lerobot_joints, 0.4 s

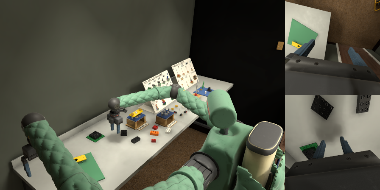R joints 97 21 -92 93 96 -90 -17, 781 70 83, 0 0 -100, -100 2 0, 47. L joints 12 113 1 100 115 -98 10, 563 696 317, 0 0 -100, 0 100 0, 110. Torso joints 496. Base. Camera -234 1013 1009, 57 -70 -43, -77 -64 2
{"right_j1.pos": 97.1, "right_j2.pos": 20.7, "right_j3.pos": -91.6, "right_j4.pos": 93.1, "right_j5.pos": 96.2, "right_j6.pos": -90.2, "right_j7.pos": -16.8, "right_grip.pos": 43, "left_j1.pos": 11.9, "left_j2.pos": 113.4, "left_j3.pos": 0.7, "left_j4.pos": 100.0, "left_j5.pos": 114.9, "left_j6.pos": -98.1, "left_j7.pos": 9.5, "left_grip.pos": 100, "t1.pos": 496.0, "forward.pos": 0.0, "left.pos": 0.0, "turn_left.pos": 0.0}

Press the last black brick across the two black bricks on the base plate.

{"right_j1.pos": 96.9, "right_j2.pos": 28.8, "right_j3.pos": -91.8, "right_j4.pos": 107.4, "right_j5.pos": 96.1, "right_j6.pos": -89.6, "right_j7.pos": -7.9, "right_grip.pos": 43, "left_j1.pos": 11.8, "left_j2.pos": 113.4, "left_j3.pos": 0.7, "left_j4.pos": 99.9, "left_j5.pos": 114.9, "left_j6.pos": -98.0, "left_j7.pos": 9.5, "left_grip.pos": 100, "t1.pos": 496.9, "forward.pos": 0.0, "left.pos": 0.0, "turn_left.pos": 0.0}
